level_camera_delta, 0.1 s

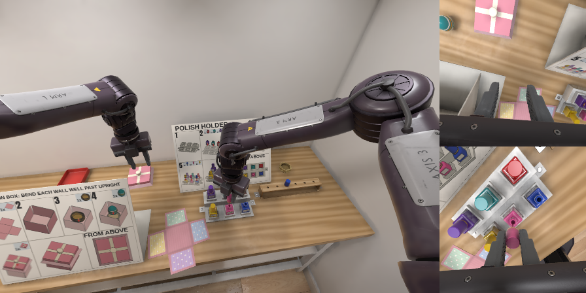R 37 576 355, 0 100 0, 86 0 -50, 19. L -283 483 434, 0 100 0, 95 0 31, 40. Base. Camera 697, 0 68 74, 100 0 0

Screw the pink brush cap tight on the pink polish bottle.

R500503501500500500481 L500500500 B500500500
